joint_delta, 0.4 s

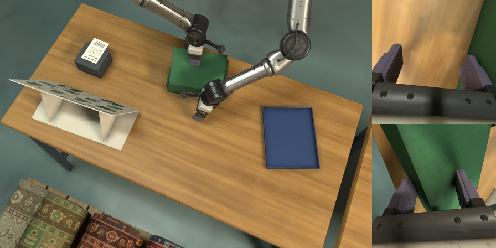R joints 83 9 -121 103 73 -61 -4, 395 15 160, 2 0 -100, 97 24 2, 65. L joints 50 24 -82 68 71 -52 -36, 547 102 34, 8 -33 -94, -98 -22 0, 93. Torso joints 500. Base. Camera 1174 362 1449, -35 -18 -92, -44 90 -1

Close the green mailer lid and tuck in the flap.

R463492444548235492688504 L500500500501500500500501
